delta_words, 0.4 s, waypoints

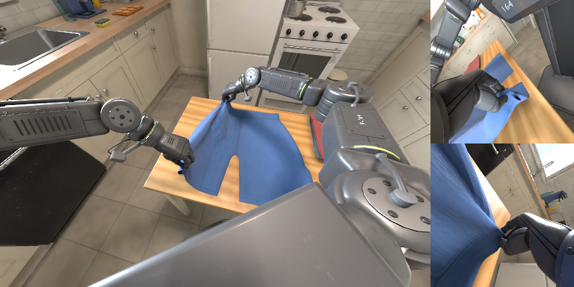R 69 474 592, 3 96 26, -96 -5 28, 0, tips 16 44 99, 18 56 106, 1 49 104, -10 45 102, -24 46 92. L -100 387 194, 1 100 0, -99 1 17, 0, tips 15 -40 101, 17 -52 106, 4 -50 105, -10 -45 103, -23 -45 92. Base. Head -22 55. Camera 538, 0 82 57, 100 0 0

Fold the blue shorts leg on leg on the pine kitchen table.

R right 10 up 10 near 2 tipaway 0t503526481i498471487m502490494r500500500l500500500 L right 40 up 26 near 9 tipaway 0t505471479i499528486m500513494r500502499l500500500 B500500500 E501500
